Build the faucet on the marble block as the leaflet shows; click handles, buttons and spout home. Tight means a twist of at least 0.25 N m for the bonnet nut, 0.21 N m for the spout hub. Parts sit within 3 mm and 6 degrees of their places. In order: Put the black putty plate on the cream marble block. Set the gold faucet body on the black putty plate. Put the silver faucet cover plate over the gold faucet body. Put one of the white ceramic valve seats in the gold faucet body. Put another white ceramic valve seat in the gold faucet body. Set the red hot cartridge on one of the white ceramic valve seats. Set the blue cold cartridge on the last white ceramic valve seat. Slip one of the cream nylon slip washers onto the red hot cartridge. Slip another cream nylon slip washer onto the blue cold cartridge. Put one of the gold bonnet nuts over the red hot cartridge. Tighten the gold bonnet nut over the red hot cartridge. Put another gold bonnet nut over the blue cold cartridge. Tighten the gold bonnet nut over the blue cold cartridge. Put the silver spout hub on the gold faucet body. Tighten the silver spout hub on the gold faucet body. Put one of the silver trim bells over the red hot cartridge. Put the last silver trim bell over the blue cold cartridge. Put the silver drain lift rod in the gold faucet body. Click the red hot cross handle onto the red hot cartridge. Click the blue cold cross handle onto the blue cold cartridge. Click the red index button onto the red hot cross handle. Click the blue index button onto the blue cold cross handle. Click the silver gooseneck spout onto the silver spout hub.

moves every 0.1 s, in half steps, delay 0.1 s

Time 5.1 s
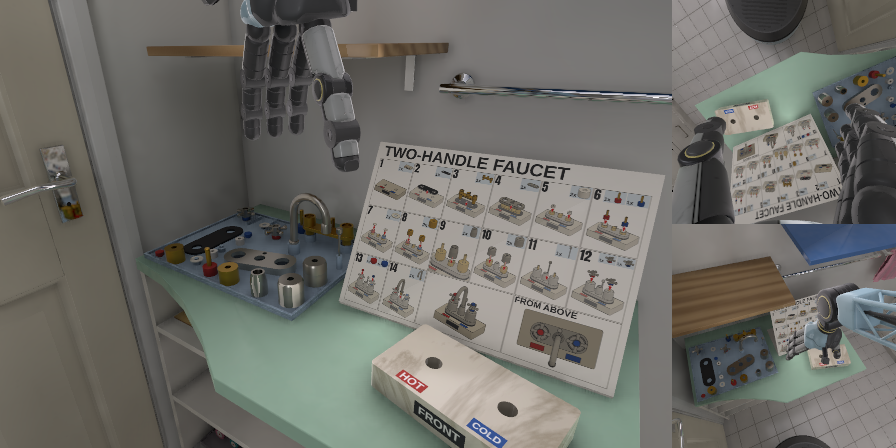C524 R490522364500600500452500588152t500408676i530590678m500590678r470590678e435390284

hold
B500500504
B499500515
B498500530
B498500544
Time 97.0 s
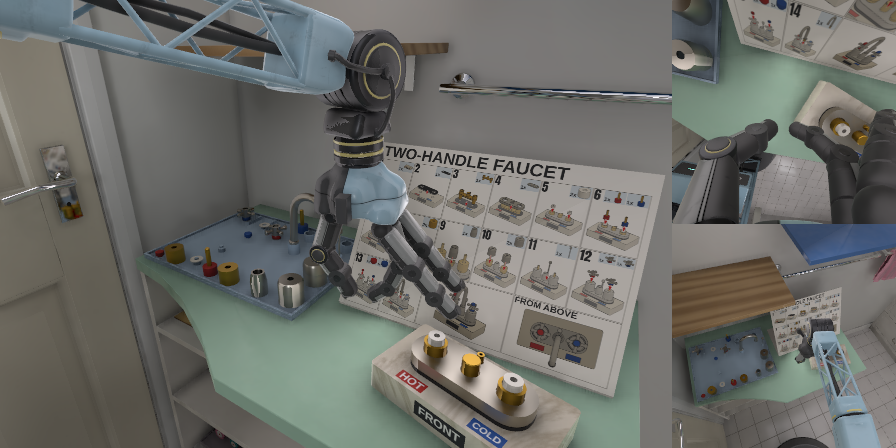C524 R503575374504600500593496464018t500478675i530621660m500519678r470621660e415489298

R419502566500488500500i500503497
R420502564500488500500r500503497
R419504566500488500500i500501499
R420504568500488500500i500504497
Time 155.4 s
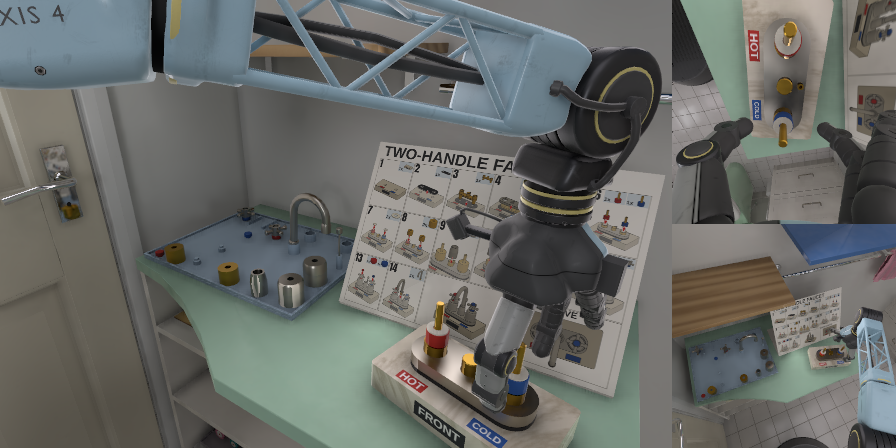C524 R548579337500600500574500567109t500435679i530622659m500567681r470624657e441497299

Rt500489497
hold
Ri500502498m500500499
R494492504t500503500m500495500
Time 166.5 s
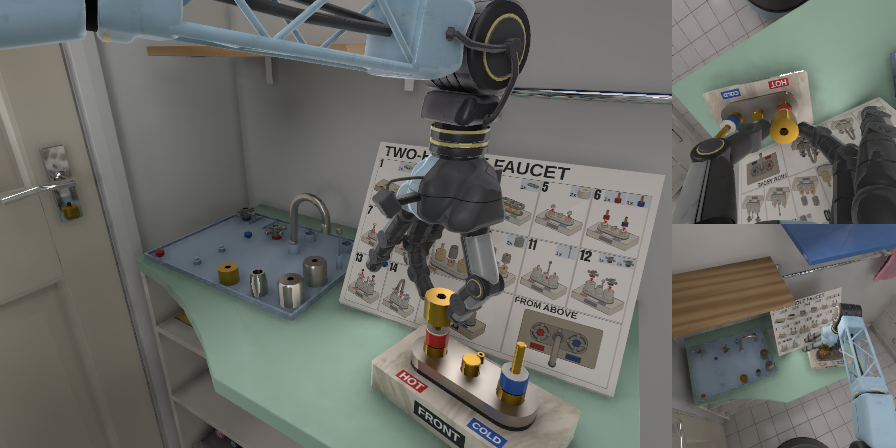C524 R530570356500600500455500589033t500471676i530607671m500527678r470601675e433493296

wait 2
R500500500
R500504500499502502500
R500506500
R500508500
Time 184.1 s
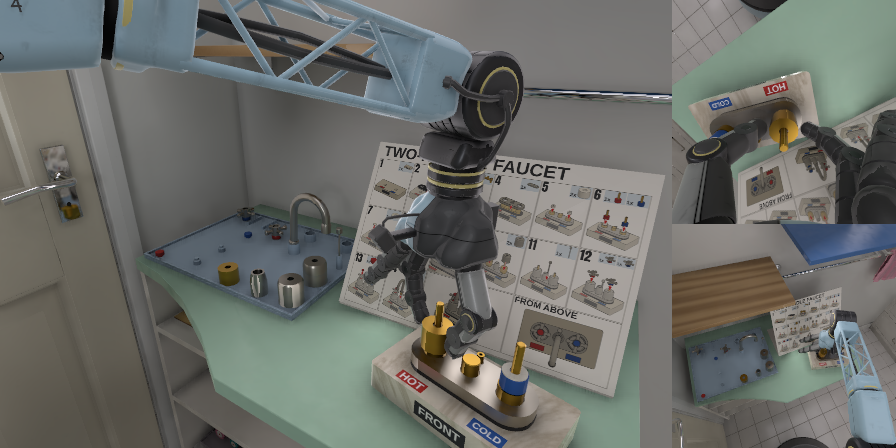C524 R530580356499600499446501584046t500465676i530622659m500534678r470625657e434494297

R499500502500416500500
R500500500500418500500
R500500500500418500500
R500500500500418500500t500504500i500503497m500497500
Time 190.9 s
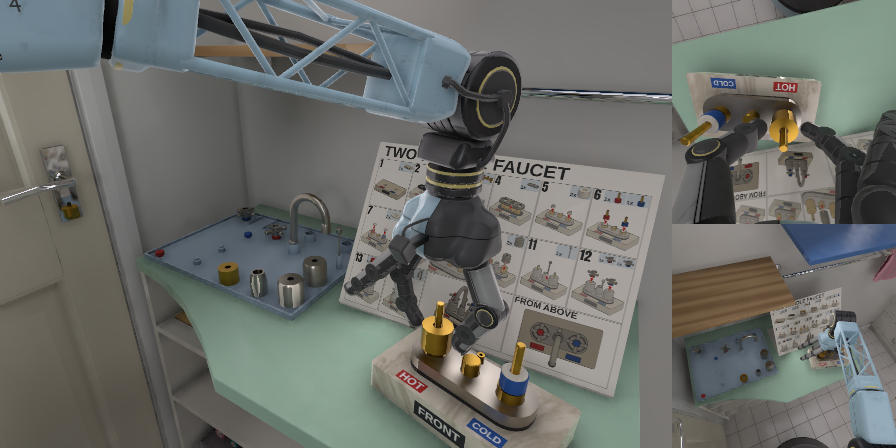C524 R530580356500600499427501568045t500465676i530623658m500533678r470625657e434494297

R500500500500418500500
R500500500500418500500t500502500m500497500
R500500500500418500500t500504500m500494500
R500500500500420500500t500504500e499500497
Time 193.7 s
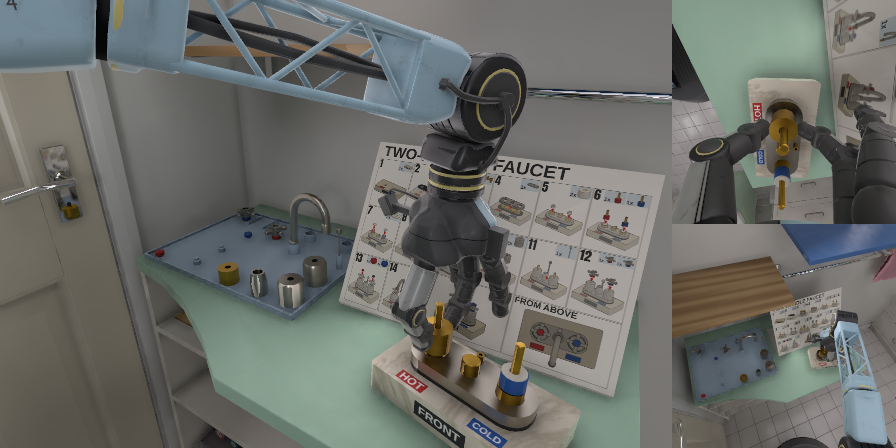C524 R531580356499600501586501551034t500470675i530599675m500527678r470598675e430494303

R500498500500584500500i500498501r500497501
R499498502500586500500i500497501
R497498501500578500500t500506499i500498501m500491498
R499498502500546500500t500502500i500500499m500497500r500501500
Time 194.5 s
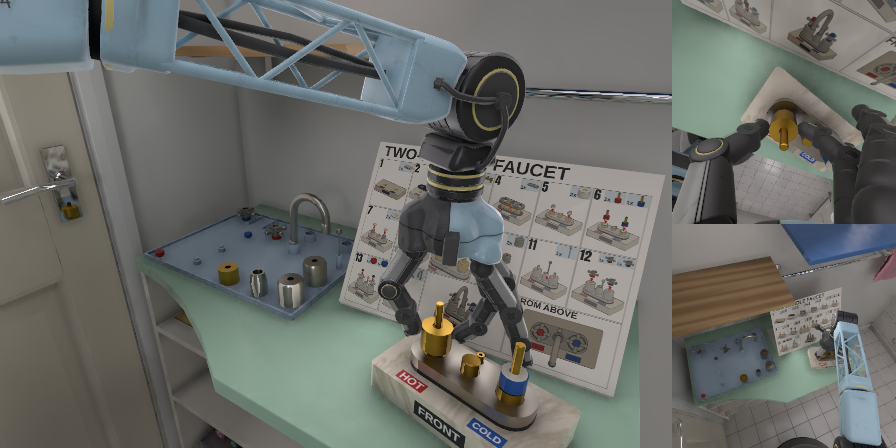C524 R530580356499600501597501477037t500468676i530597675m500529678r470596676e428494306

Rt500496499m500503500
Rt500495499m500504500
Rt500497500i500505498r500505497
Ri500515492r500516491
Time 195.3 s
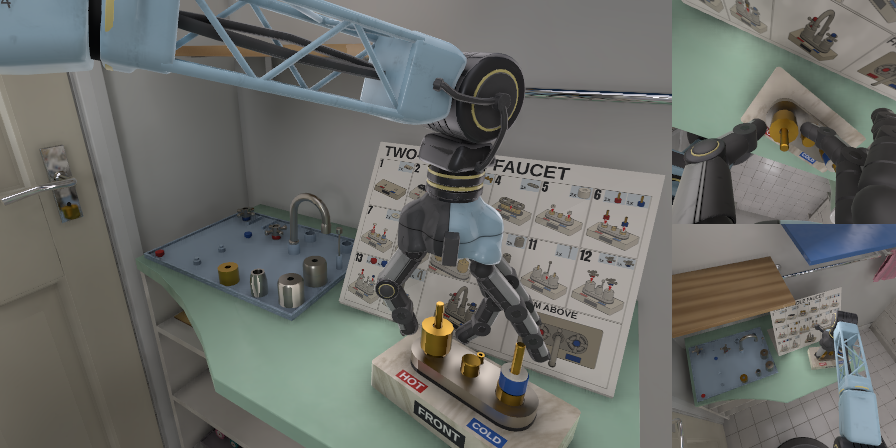C524 R530581356499600501597501477046t500464676i530619662m500533678r470617663e428494305

Ri500505496
Ri500503498r500504497
hold
R501500498500478500500
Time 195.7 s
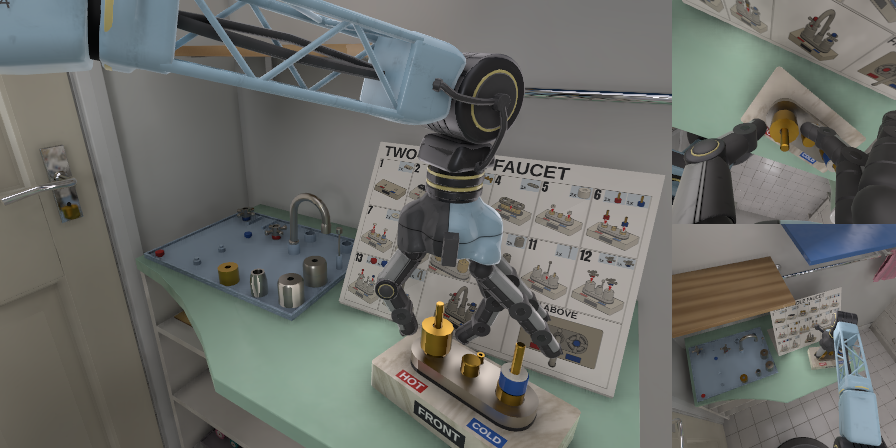C524 R530581356499600501597501477046t500464676i530624657m500533678r470625657e428494305

R501500498500446500500i500501499
R500500500500424500500
R502500501502416501500
R502500501502416501500
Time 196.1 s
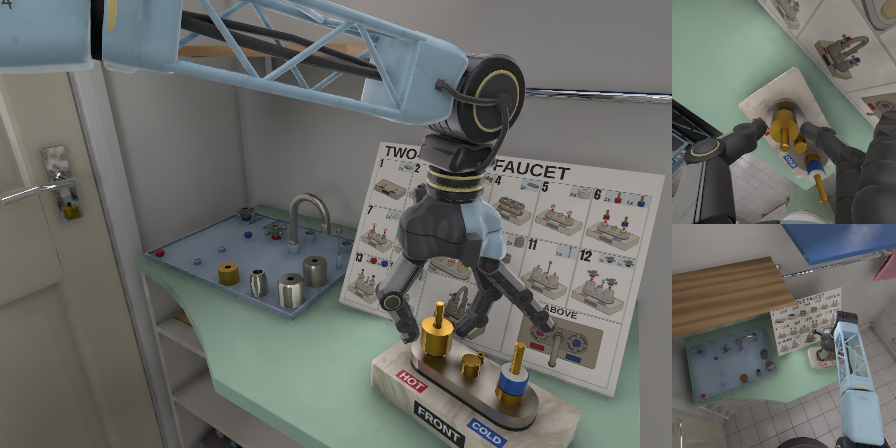C524 R530581356499600501596501528046t500464676i530623658m500533678r470625657e430494304

R501500498500416500500
R498500499500414500500
R500500500500414500500
R500500500500416500500
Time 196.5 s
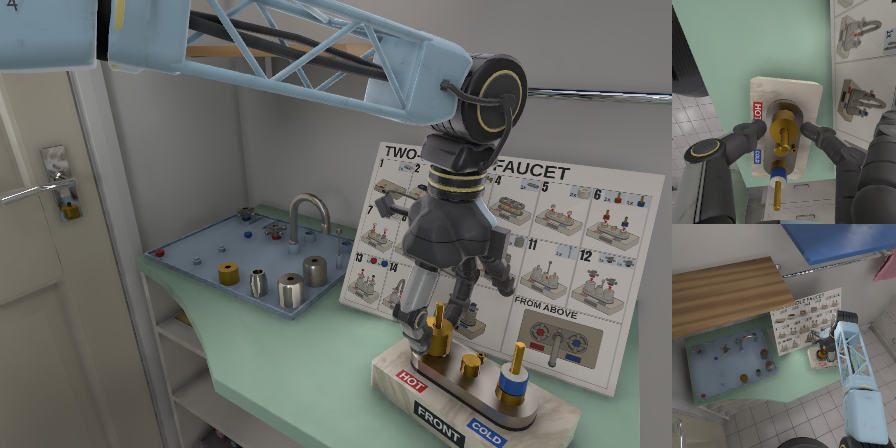C524 R530581356498600501566501575046t500464676i530623658m500533678r470625657e431494302

R500500500500416500500
R500500500500414500500
R500500500500414500500
R500500500500416500500
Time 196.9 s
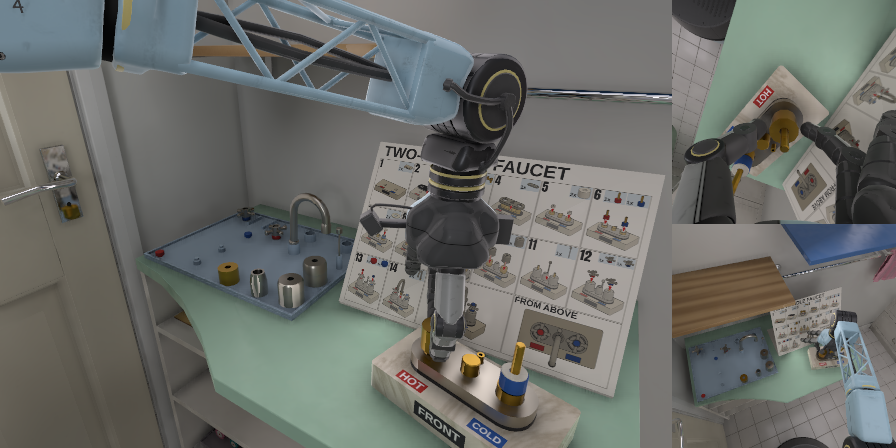C524 R530581356498600500506501600046t500464676i530623658m500533678r470625657e433494300

R500500500500416500500
R500500500500414500500
R500500500500414500500
R500500500500416500500
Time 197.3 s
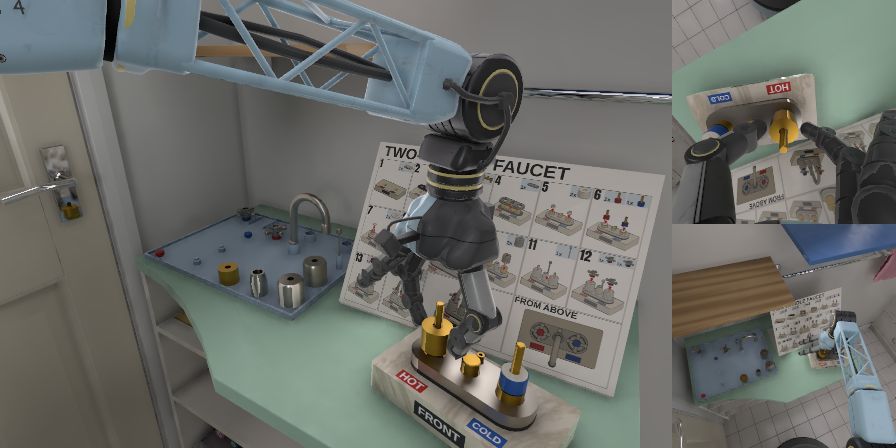C524 R530581356499600499444501583046t500464676i530623658m500533678r470625657e434494298

R500500500500416500500
R500500500500416500500
R500500500500418500500
R500500500500418500500t500503500m500497500
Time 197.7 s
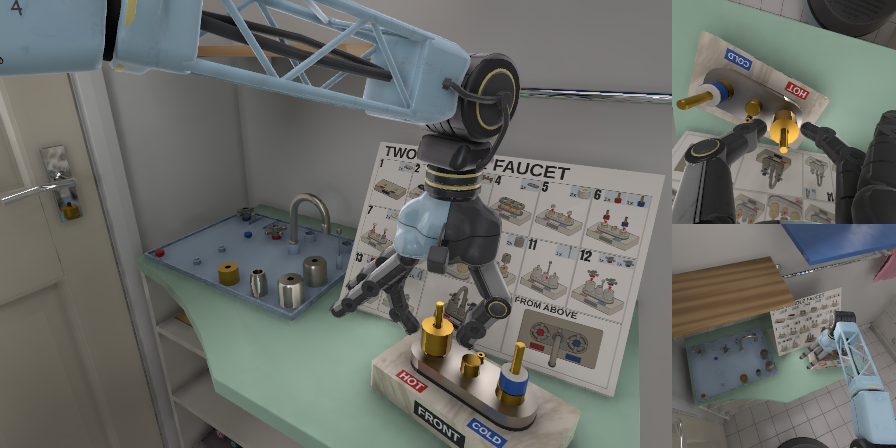C524 R530581356500600498406501533045t500464676i530623658m500533678r470625657e435494296

R500498500500418500500t500504500m500495500
R500500500500420500500t500504500
R500500500500448500500t500504500m500496500
R500500500500480500500t500501500i500501499m500497499r500499501
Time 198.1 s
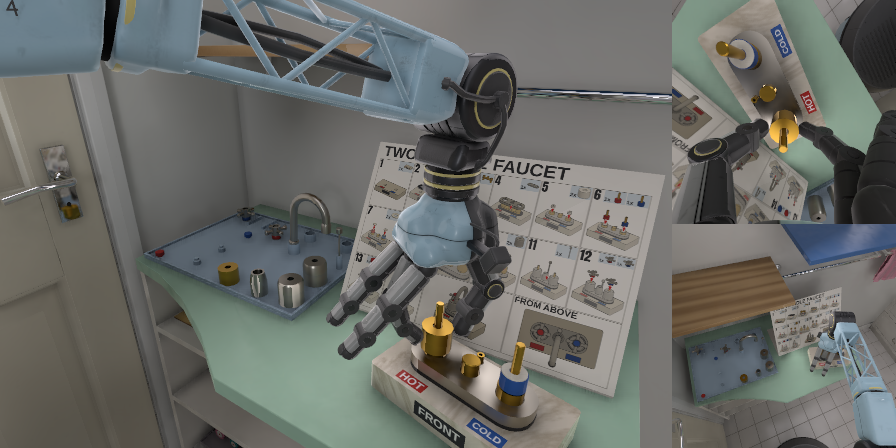C524 R530581356501600498404500472038t500468676i530623658m500529678r470625657e436494293

Rt500503499i500499501m500493498r500496503
R500500500500504500500t500506498i500494505m500488496r500493506
R500500500500530500500t500507498i500491507r500493506
R500498500500562500500t500508498i500491507m500487497r500492506
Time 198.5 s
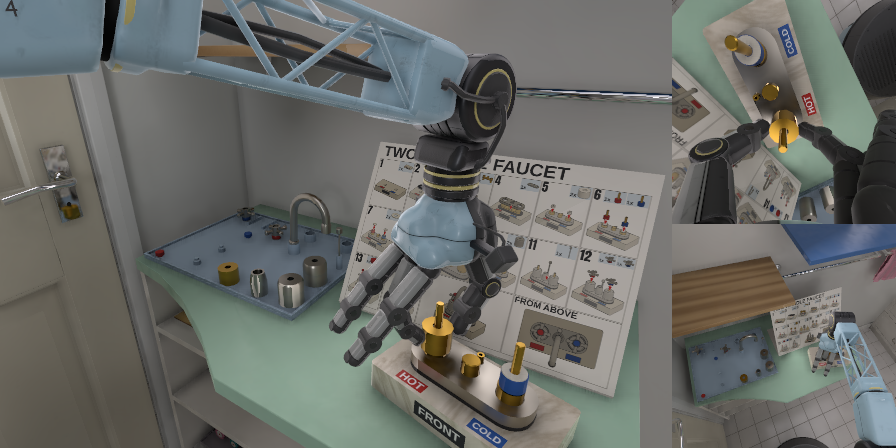C524 R530581356501600498402500479035t500470675i530618663m500528677r470619662e436494293

R500498500500580500500i500492506r500492506
R500498500500586500500i500492505r500492506
R500500500500586500500i500493505r500492505
R500500500500584500500i500494504r500492505
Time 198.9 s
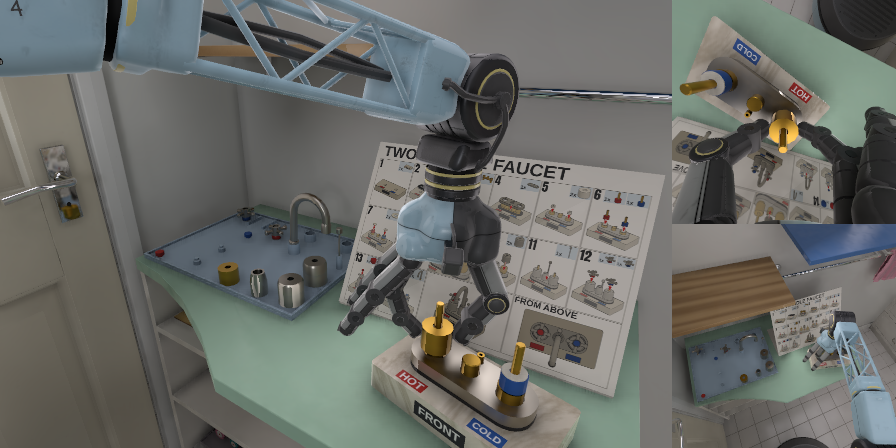C524 R530581356500600498409500541034t500470675i530608670m500527678r470609669e435494296

R500498500500584500500i500495503
R500500500500586500500i500499500r500494503
R501500498500586500500i500499500
R501498498500586500500i500498501r500496502e491500516
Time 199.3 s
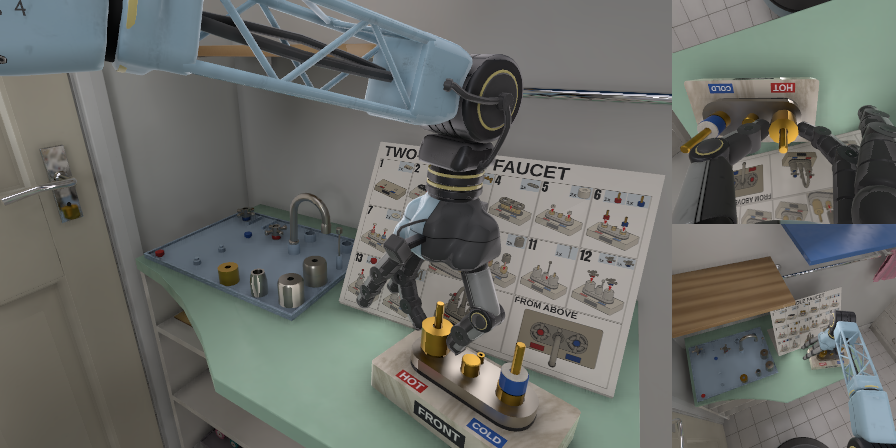C524 R530581356499600499452500588034t500470675i530604672m500527678r470601674e434494298

R500498500498586499500i500495502r500495502
R500500500498584499500
R500500500500584500500i500496502r500496502
R500498500500586500500i500495502r500497501
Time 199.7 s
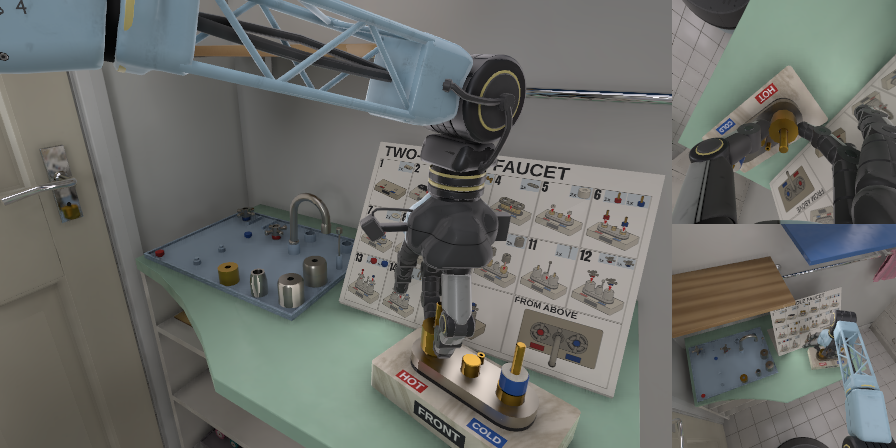C524 R530581356498600500515501599034t500470675i530599674m500527678r470596676e432494301

R500498500500586500500
R498500499500586500500
R498500499500586500500
R501498498500586500500
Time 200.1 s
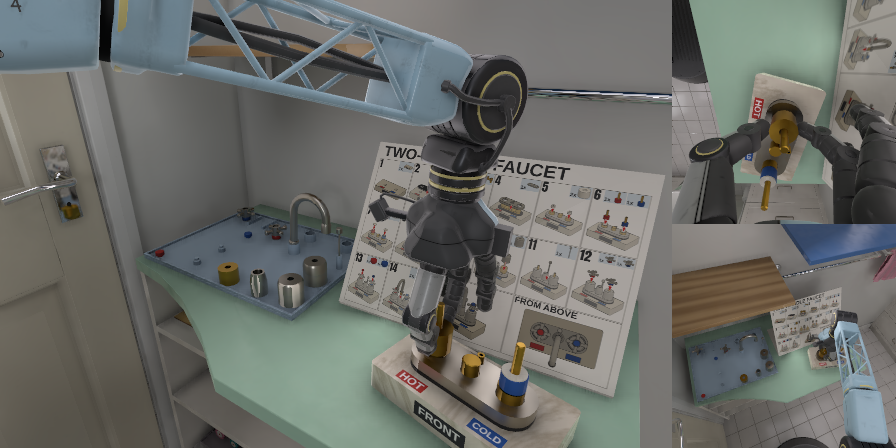C524 R530581356498600501572501570034t500470675i530595676m500527678r470594676e431494302

R501498498500586500500
R500498500500584500500
R500500500500584500500
R501500496500586500500
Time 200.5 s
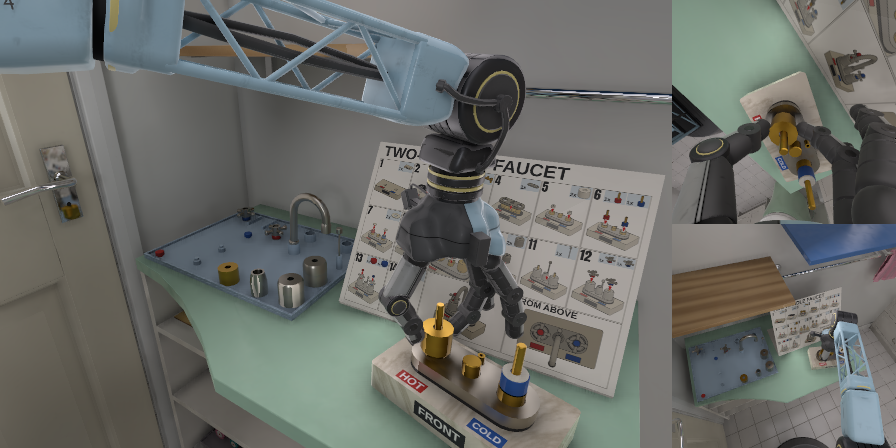C524 R530581356499600502599501512033t500470675i530595676m500527678r470594676e429494304

R498500499500576500500t500505499m500492498
R497500501500544500500t500501500m500498500
R501500498t500499500m500501500
hold
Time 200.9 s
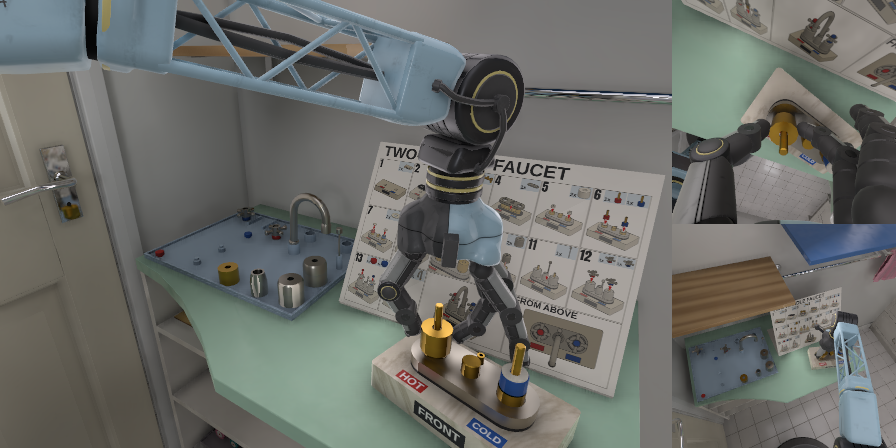C524 R530581356500600502597501476036t500469675i530595676m500528678r470594676e428494305

R501500498500488500500t500499500
R498500499500456500500t500499500m500500499
R500500500498428499500t500496500m500503500
R500500500498416499500t500496500m500504500
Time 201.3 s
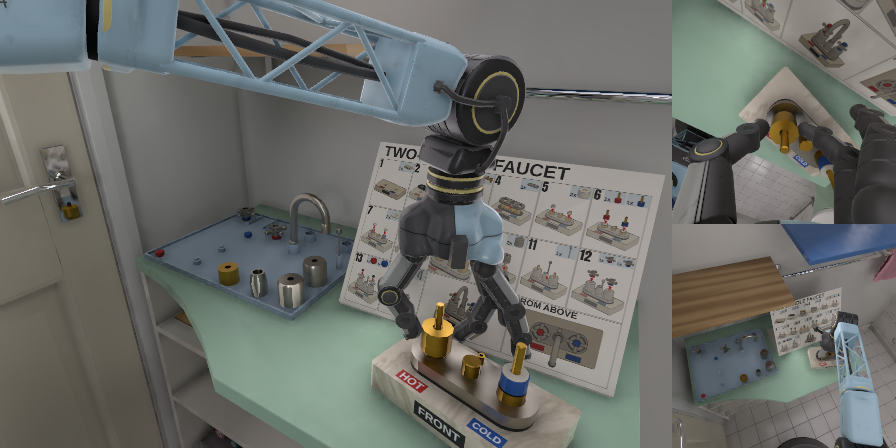C524 R530581356499600501600500506039t500467676i530595676m500530678r470594676e429494304

R500500500500414500500t500499500i500508496m500501500r500509496
R500500500500416500500t500504500i500530481m500496500r500531481
R500500500500416500500
R500500500499430502500t500504500
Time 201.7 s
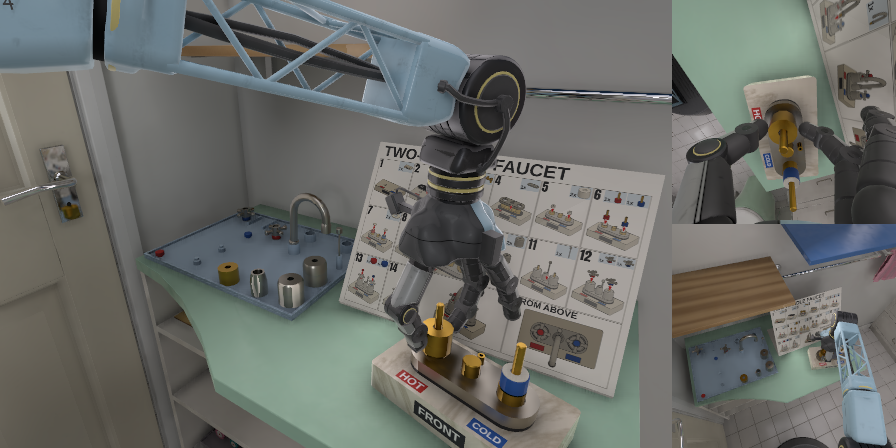C524 R530581356499600501576500565038t500468676i530619662m500529678r470619662e431494302

R501498498500462500500t500501500i500505496m500497499r500505496
R502500501500490500500t500504499i500498501m500493498r500497502
Rt500508498i500493506m500488496r500493506
R500500500500516500500i500491507r500492506
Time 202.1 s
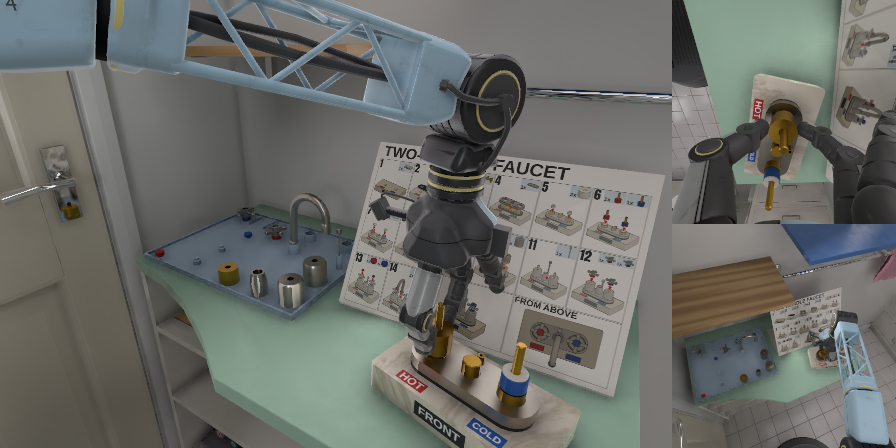C524 R530581356498600500564501577035t500468676i530618663m500527677r470620661e431494302

R500498500500548500500t500509498i500493505m500488497r500492506
R500500500500576500500i500495504r500492506
R500500500500584500500t500509498i500498501r500492505
R498498499500584500500r500492505
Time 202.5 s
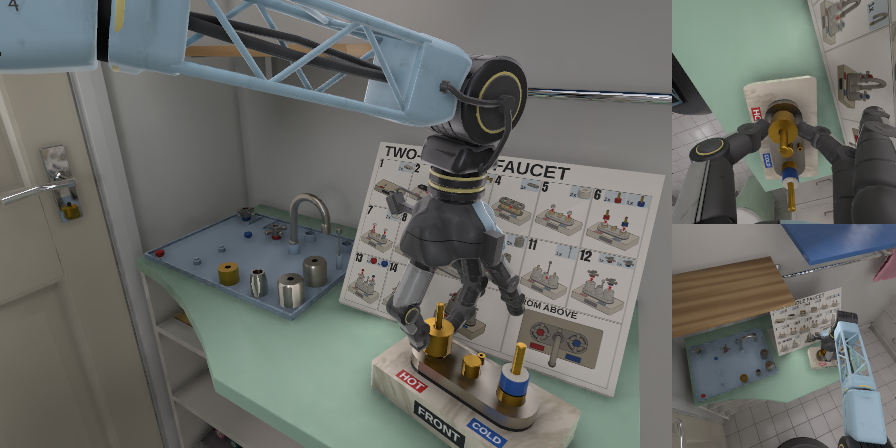C524 R530581356499600501592501539034t500469676i530608670m500527678r470611668e430494303

R501500498500568500500i500499500m500487496r500492505
R501500496500534500500t500507498i500495503r500492505
Ri500494504m500488497r500492504
Ri500494504m500489497
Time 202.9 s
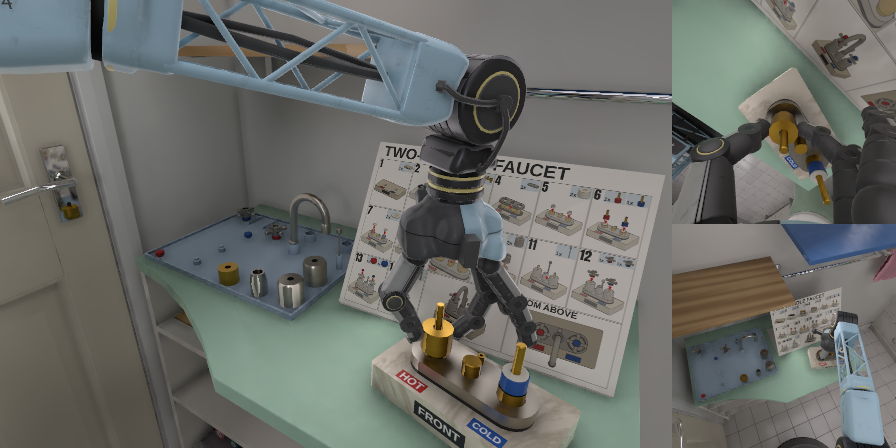C524 R530581356499600502600501509033t500470676i530605672m500527678r470601674e429494304

R500500500500500500500t500506498i500497502r500496501
Rt500503499i500500499m500494498r500500501
Rt500501500i500502498m500499500r500503499
Rt500499500m500501500
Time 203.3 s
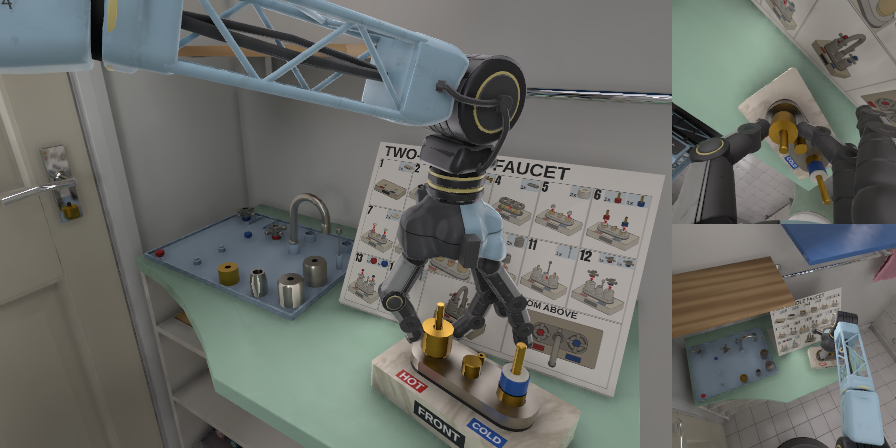C524 R530581356499600502600501509035t500469676i530602673m500527678r470599675e429494304

hold
Rt500499500i500501500m500501500
Rt500499500m500501500
R500500500500486500500t500496500m500504500
R500500500500460500500t500495500
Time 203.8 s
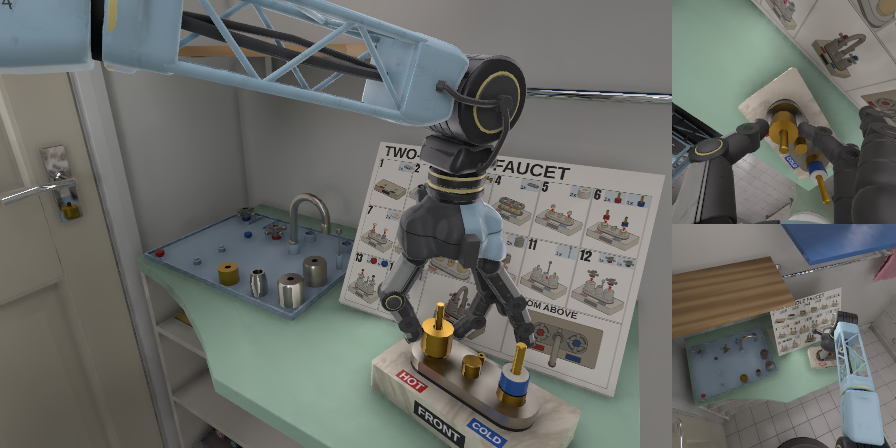C524 R530581356499600502599501510038t500468676i530604672m500529678r470600674e429494304

R500500500500442500500t500503500i500520485m500496500r500525483
R500498500500436500500m500495500
R500498500500446500500m500495500
R501500498500472500500t500499500m500495500
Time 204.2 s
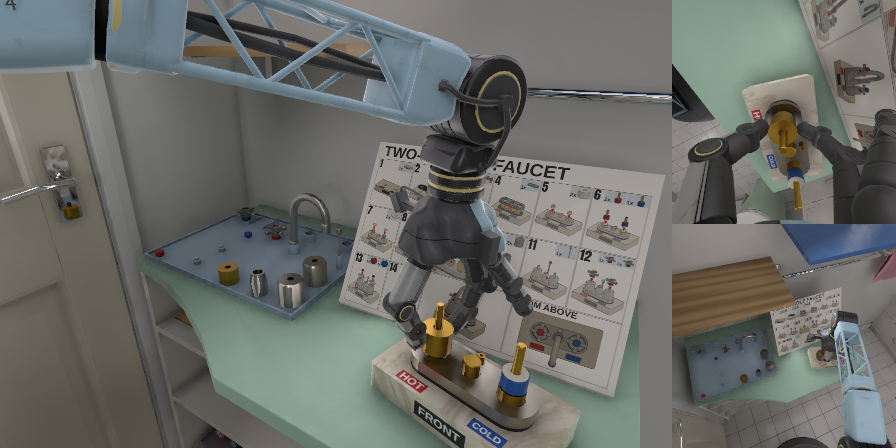C524 R530581356499600501584501554036t500468676i530622659m500527678r470623659e430494303

R500500500500494500500t500505499m500493498r500501499
Rt500516495i500496504m500476491r500496503
Rt500528490i500493506m500462482r500493506
R500500500500502500500t500530488i500493506m500457478r500492506
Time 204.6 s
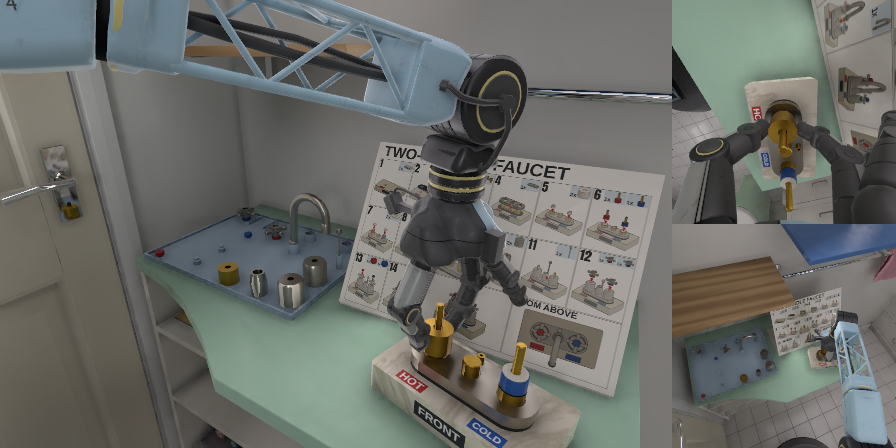C524 R530581356499600501583501556032t500470676i530621661m500525678r470621660e431494302

Rt500531488i500492506m500457478r500492506
Ri500492506r500492506
R500498500500506500500i500492506r500492505
R500498500500516500500i500492505r500492505
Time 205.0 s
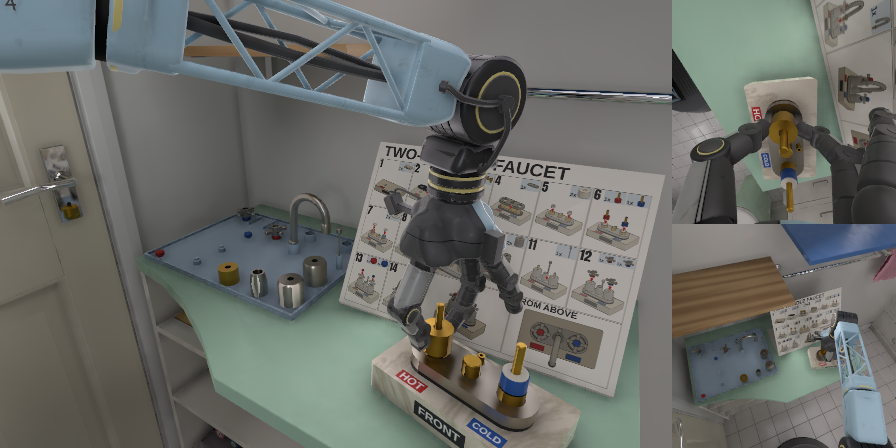C524 R530581356499600501584500554031t500471675i530611668m500525678r470611668e430494302

R499498497500524500500r500492505
R499498497500526500500r500492505
R498498499499526502500t500529488i500495503r500492505
R500498500499528502500i500494503r500493503
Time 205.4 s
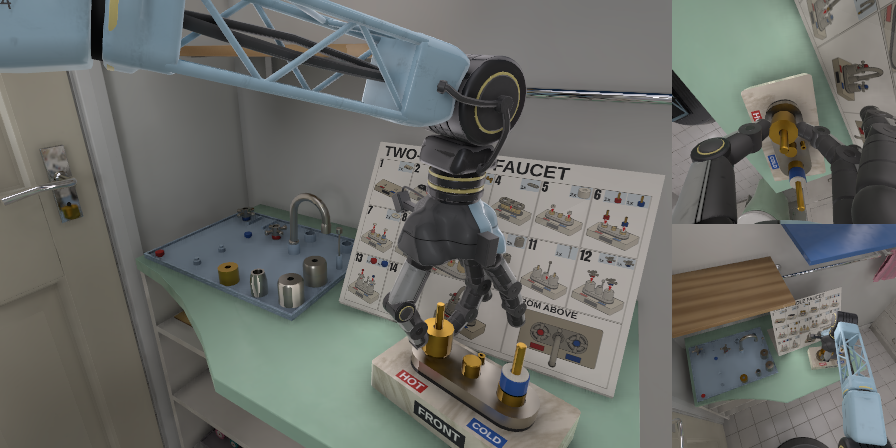C524 R530581356499600502592501538031t500471675i530605672m500525678r470601674e430494303

R500498500500528500500
R499498497500528500500
R499498497500522500500i500496502r500498501
R498498499500512500500
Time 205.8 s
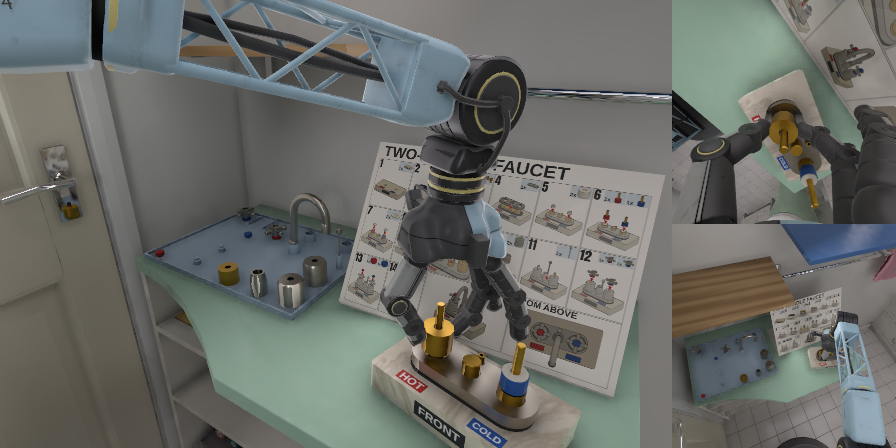C524 R531581356499600502598500522031t500471675i530599674m500525678r470596675e430494303

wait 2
Rt500517494m500474490
Rt500502500i500501500m500497500
Rt500499500m500500501
Rm500499500
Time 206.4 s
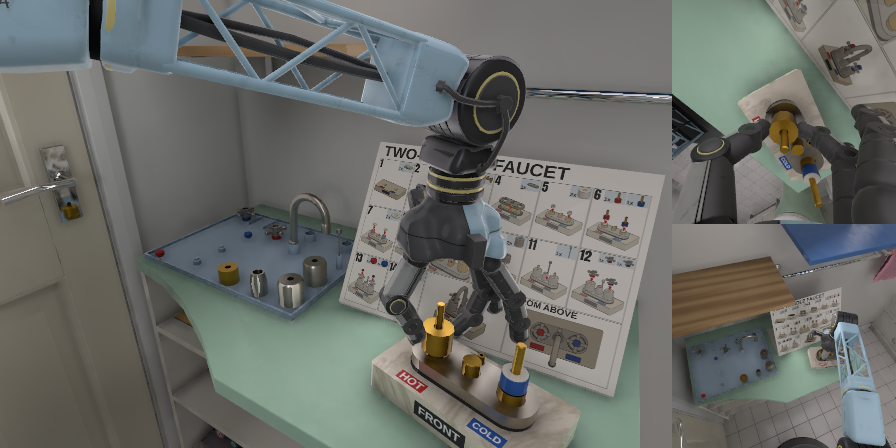C524 R531581356500600502598500520033t500471676i530597676m500527678r470595676e429494303

Rt500499500m500499499
Rt500499500m500499499
Rt500496500m500503499
Rt500492500i500512493m500506499r500515492
Rt500494500i500514491m500507499r500520489
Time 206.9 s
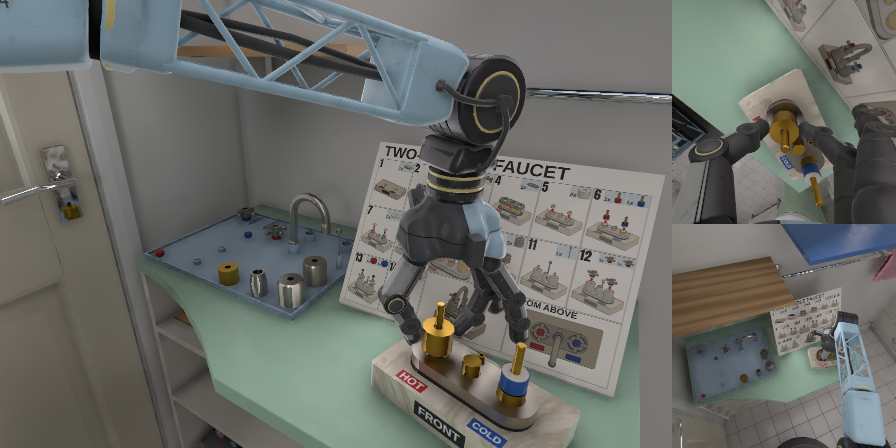C524 R530581356499600502598500519042t500466676i530600675m500531678r470598675e429494303

Rt500498500i500515491m500504500r500523486
Ri500514490r500515489
Ri500512490r500510492
R500492500i500508493m500499500r500506495
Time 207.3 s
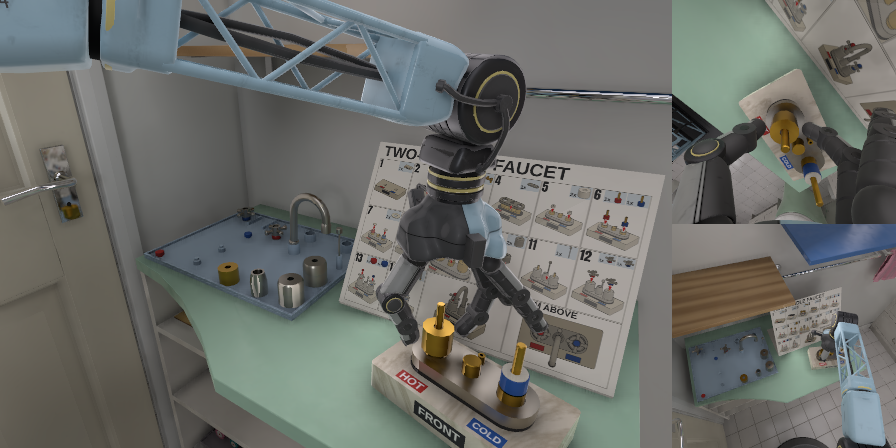C524 R530581356499600502598500519049t500463676i530617663m500535678r470621660e429494303

R500476500i500508493
R494466504500498500500i500508493r500501499
R484466516500496500500i500505496
R469470530500490500500
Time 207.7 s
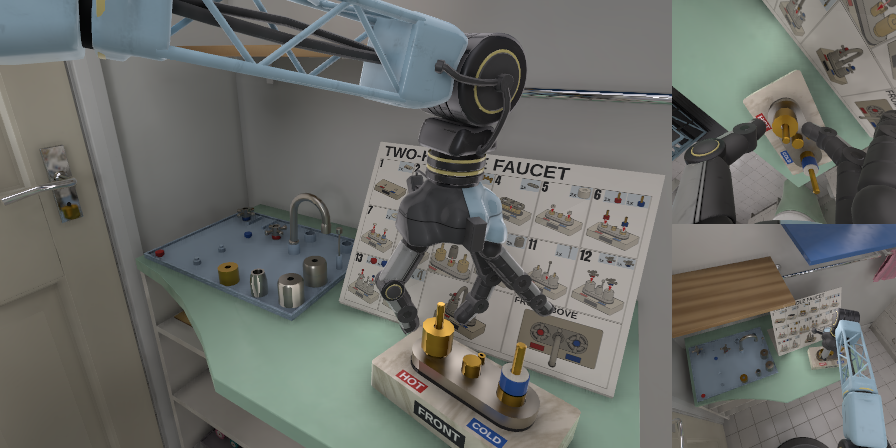C524 R529575357499600502598500520048t500463676i530625657m500535678r470623658e428493303

R452476543498486499500r500502498
R438484553498482499500
R425492559500480500500
R419496559502478501500
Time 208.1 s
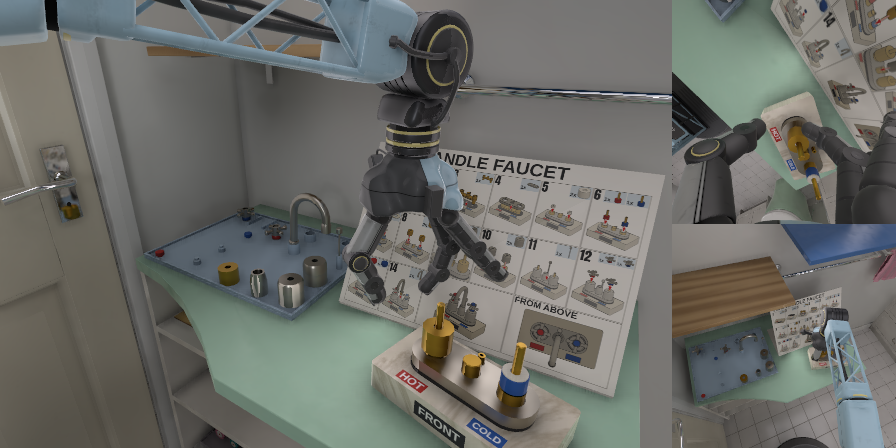C524 R516571368500600501595500533048t500463676i530625657m500535678r470623659e422491302

R417502559500478500500
R417504559500480500500t500498500m500501500
R417508559500480500500
R418508557502478501500
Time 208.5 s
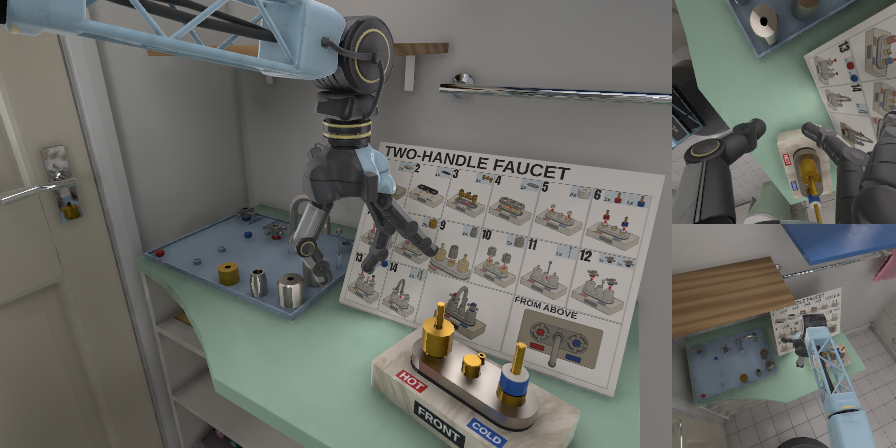C524 R498572381500600501588499547049t500462676i530625657m500535678r470623659e415490300

R417510559501478503500m500501500
R419510559499480502500
R420512562499480502500
R422514563500480500500
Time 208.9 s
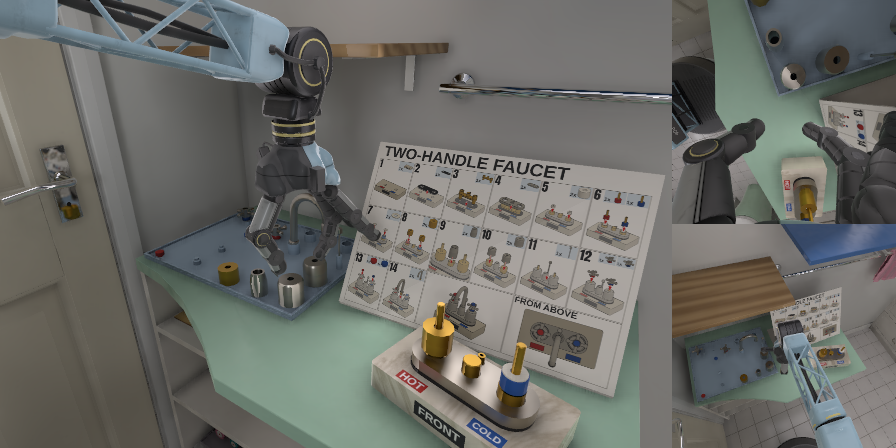C524 R480574394499600501579500561051t500462676i530625657m500536678r470623659e412489302

R424516563500480500500
R422516564501480503500
R423516565501480503500
R426516564499480502500
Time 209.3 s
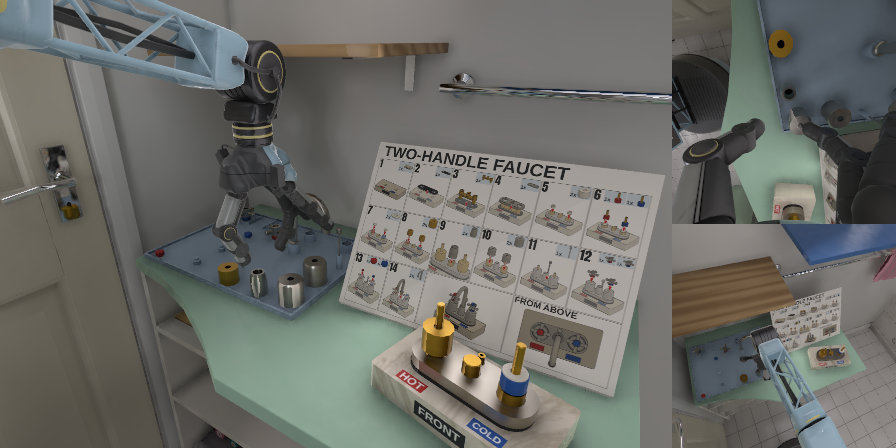C524 R463578408499600501569500572051t500462676i530625657m500536678r470623659e410490307

R429518561499480502500
R437522555500482500500
R447522546502486501500
R463526534502490501500
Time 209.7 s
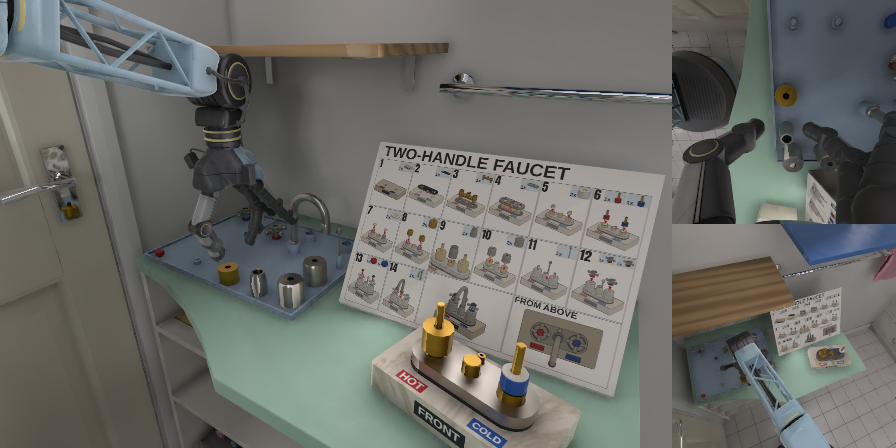C524 R449582420499600500559501581051t500462676i530625657m500536678r470623659e410493314

R478524520502494501500
R489520509
R497510503
R500502500
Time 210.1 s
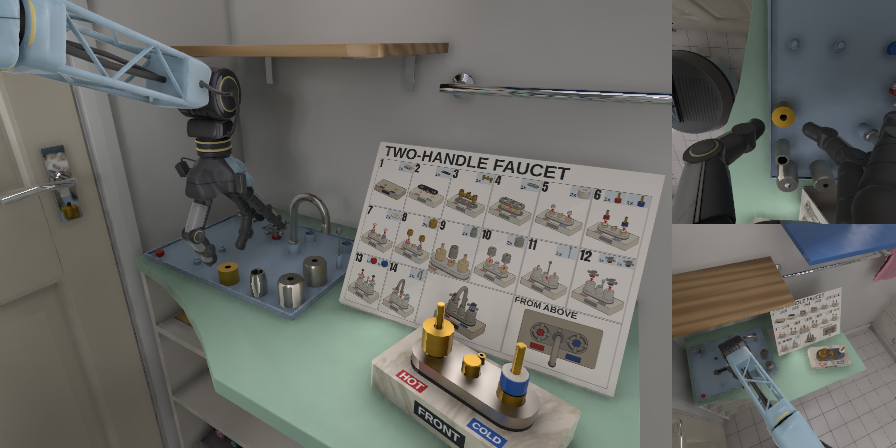C524 R446586423499600500557501582051t500462676i530625657m500536678r470623659e409493316

hold
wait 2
R499512497500498500500
R499524497
R498532499499498497500
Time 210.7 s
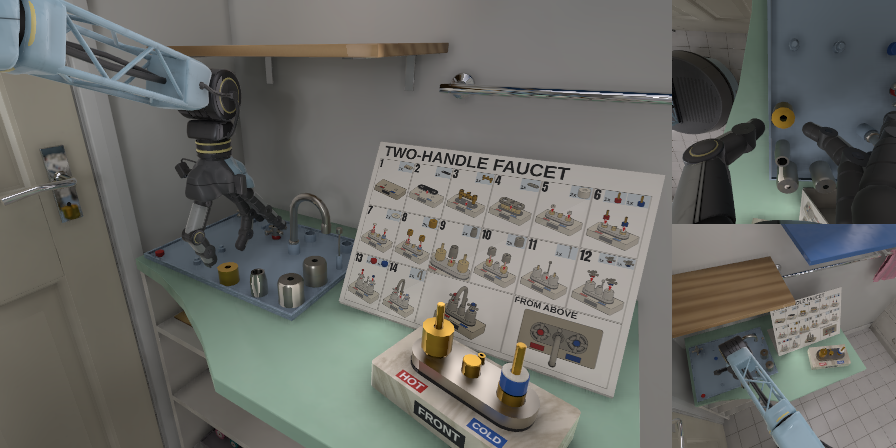C524 R446588422498600501556500583051t500462676i530625657m500536678r470623659e410494316

R500534500
R500530500500500500500
R501522498
R500512500
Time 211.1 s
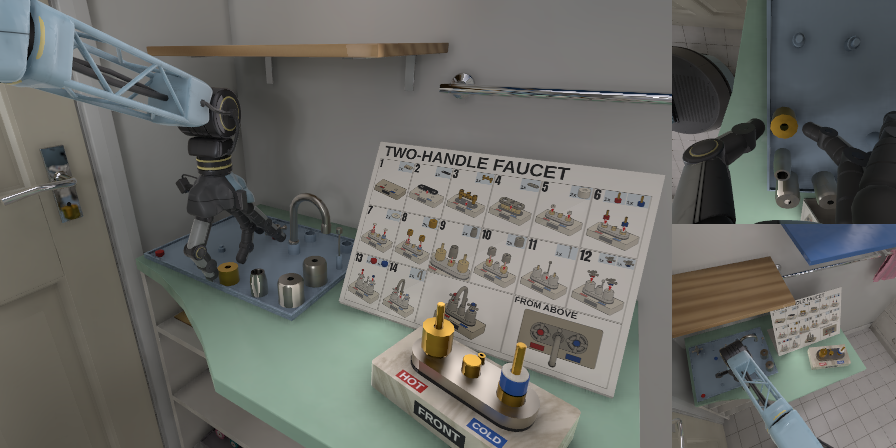C524 R446595422499600500556501583051t500462676i530625657m500536678r470623659e410494318

R498508499
hold
hold
Rt500502500m500499500r500502498
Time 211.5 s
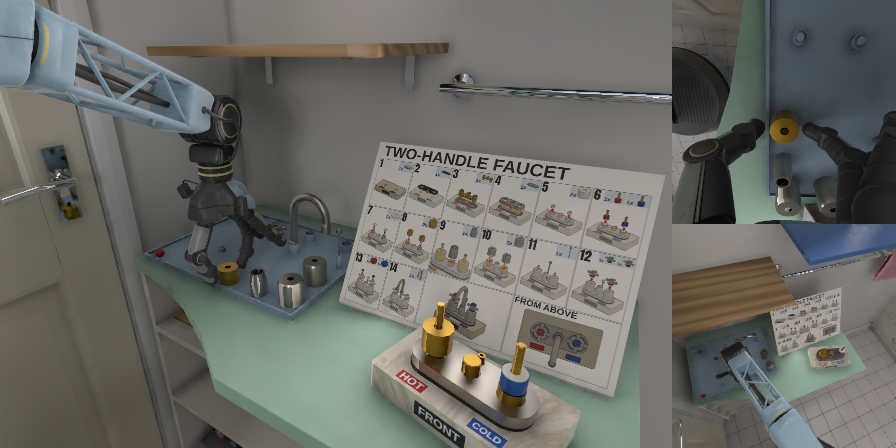C524 R446596422499600500556500583051t500462676i530625657m500536678r470623659e410494318

Rt500505500m500495500
Rt500505500
Rt500505500m500495500
Rt500505500m500496500
Rt500505500m500496500
